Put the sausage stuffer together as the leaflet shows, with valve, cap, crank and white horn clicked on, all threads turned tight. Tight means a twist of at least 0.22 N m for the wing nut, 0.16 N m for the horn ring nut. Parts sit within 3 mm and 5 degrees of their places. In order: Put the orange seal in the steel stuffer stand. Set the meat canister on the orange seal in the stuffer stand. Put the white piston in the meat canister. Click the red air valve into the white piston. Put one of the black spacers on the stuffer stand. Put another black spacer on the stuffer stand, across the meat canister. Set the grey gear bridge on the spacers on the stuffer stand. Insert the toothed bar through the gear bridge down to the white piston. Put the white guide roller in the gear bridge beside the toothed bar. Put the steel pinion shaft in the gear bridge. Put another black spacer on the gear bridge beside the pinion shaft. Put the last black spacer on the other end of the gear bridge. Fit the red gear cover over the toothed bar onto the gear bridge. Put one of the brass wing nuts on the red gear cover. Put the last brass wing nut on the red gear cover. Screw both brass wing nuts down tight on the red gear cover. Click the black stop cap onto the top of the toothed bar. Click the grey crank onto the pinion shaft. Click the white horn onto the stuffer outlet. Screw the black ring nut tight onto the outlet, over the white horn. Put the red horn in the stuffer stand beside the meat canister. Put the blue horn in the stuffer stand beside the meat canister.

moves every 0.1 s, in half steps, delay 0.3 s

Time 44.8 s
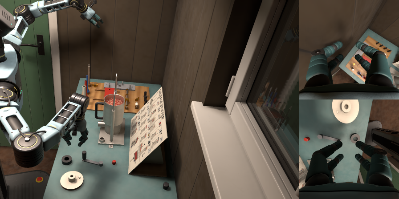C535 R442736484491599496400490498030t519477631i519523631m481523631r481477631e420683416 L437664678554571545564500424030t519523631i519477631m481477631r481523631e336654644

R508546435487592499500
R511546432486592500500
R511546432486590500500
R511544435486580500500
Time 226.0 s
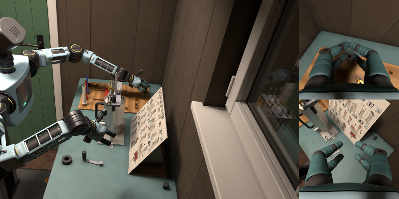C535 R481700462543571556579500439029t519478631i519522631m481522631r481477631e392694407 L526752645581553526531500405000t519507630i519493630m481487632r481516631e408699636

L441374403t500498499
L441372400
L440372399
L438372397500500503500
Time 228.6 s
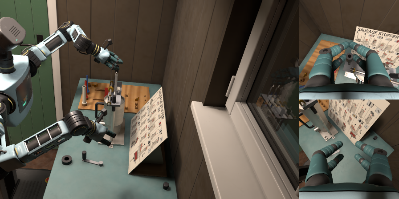C535 R481700462543571556579500439029t519478631i519522631m481522631r481477631e392694407 L480677575579555526531500405000t519506630i519493630m481487632r481516631e404662629

L499532501
L499538501
L499544501e504510504
L497554503e504512504
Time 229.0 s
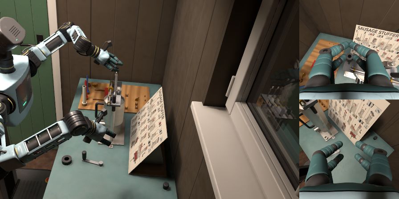C535 R481700462543571556579500439029t519478631i519522631m481522631r481477631e392694407 L480681575580555525530499405000t519506630i519493630m481487632r481516631e404664630

L496560501
L497554503
L497540500
L497524500
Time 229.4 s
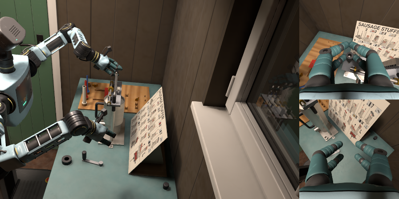C535 R481700462543571556579500439029t519478631i519522631m481522631r481477631e392694407 L480688575580555525530499405000t519506630i519493630m481487631r481516631e404665631

hold
hold
hold
hold
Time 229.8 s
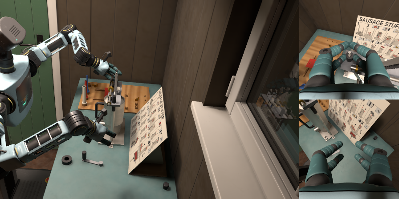C535 R481700462543571556579500439029t519478631i519522631m481522631r481477631e392694407 L480695575580555525530499405000t519506630i519493630m481487631r481516631e405668631

hold
Lt500500499i500502499m500504498r500496499
Lt500506500i500495500m500499499r500500499
Lt500513501i500488501m500494500r500504500
Lt500514501i500486501m500493500r500506500
Lm500493500
L497500503m500496500
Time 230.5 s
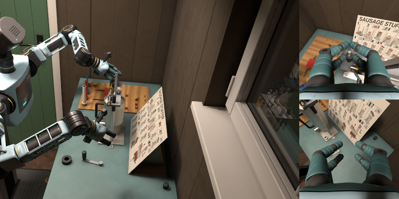C535 R481700462543571556579500439029t519478631i519522631m481522631r481477631e392694407 L480695575580555525530499405002t519509630i519491630m481485631r481516631e405668631

Lr500501500
hold
L494492500
L487478499
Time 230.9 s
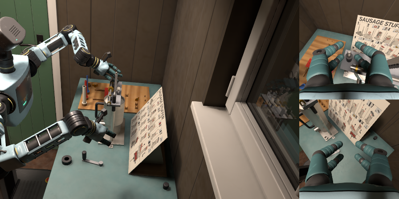C535 R481700462543571556579500439029t519478631i519522631m481522631r481477631e392694407 L480695575580555525530499405026t519521631i519479631m481479631r481522631e405668631

L482466496
L479462496
L480468497
hold
hold
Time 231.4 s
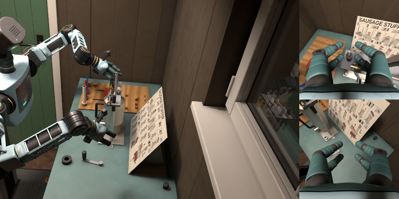C535 R481700462543571556579500439029t519478631i519522631m481522631r481477631e392694407 L479693575580555525530499405027t519522631i519479631m481478631r481522631e405667631

hold
hold
hold
hold
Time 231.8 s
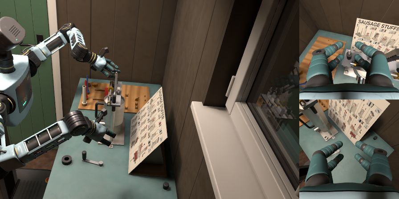C535 R481700462543571556579500439029t519478631i519522631m481522631r481477631e392694407 L477689574580555525530499405027t519522631i519479631m481478631r481522631e404666631

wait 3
R499496501 L497496503
R499486501e504492501 L497486503e500486497
R499470501e504476501 L497472503e500470497
R497454503e504460501 L499456501e501454499
R496440501e504448501 L499442501e503444497
R497428503e507440504 L497428503e501438496
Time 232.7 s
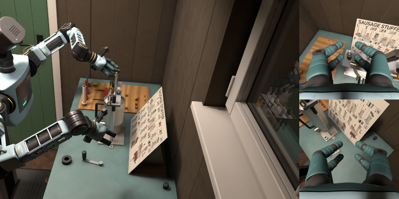C535 R481699462543571556579500439029t519478631i519522631m481522631r481477631e393693407 L477687574580555525530499405027t519522631i519479631m481478631r481522631e404665631

R497428503e506438503 L497428503e500438497
R497434503e506440503 L497434503e500442497
R497446503e501446501 L499446501e503446497
R499446501e501446501 L497446500e503446497
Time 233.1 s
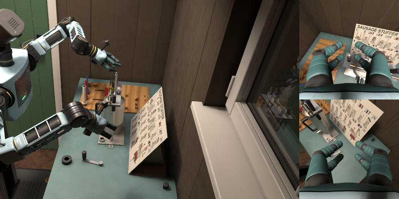C535 R481689462543571556579500439029t519478631i519522631m481522631r481477631e393686407 L477678574580555525530499405027t519522631i519479631m481478631r481522631e404657631

R497446500e501446501 L497448500e503446497
R497444500e501446501 L496446501e501446499
R496442501e503446500 L497444503e501446499
R497444503e503446500 L497444503e501446499
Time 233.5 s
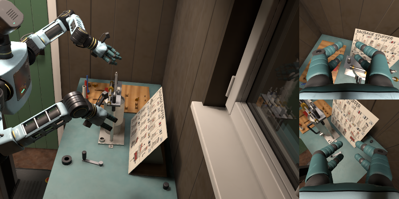C535 R481679462543571556579500439029t519478631i519522631m481522631r481477631e393676407 L477668574580555525530499405027t519522631i519479631m481478631r481522631e404647631

R497448503e501446501 L497446503e501446499
R497456503e500448500 L497456503e503450500
R499468501e499460499 L497468503e503460500
hold
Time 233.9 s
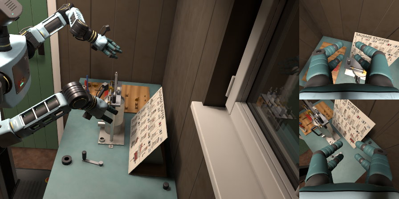C535 R481670462543571556579500439029t519478631i519522631m481522631r481477631e393667407 L477659574580555525530499405027t519522631i519479631m481478631r481522631e404638631

hold
hold
hold
L495522517496494504500t500509500i500490500m500491500r500509500
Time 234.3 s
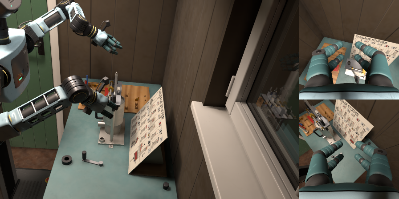C535 R481666462543571556579500439029t519478631i519522631m481522631r481477631e393660407 L477654574580555525530499405027t519522631i519479631m481478631r481522631e404631631

L490552535492488506500t500521500i500479500m500479500r500521500
L488586558485478510500t500526500i500474500m500474500r500526500
L487608574478468514500
L484622582472460520500
L484628585469454523500
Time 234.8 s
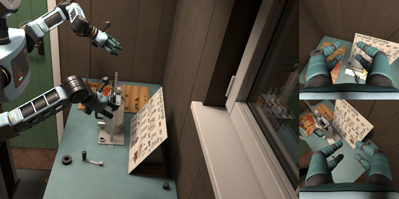C535 R481665462543571556579500439029t519478631i519522631m481522631r481477631e393659407 L476657576578557526533498405043t519530631i519471632m481471632r481529632e403632633

L482630586465450524500
R496498501 L484630588463446526500e479548530
L484628588462444527500
L485630586459442527500
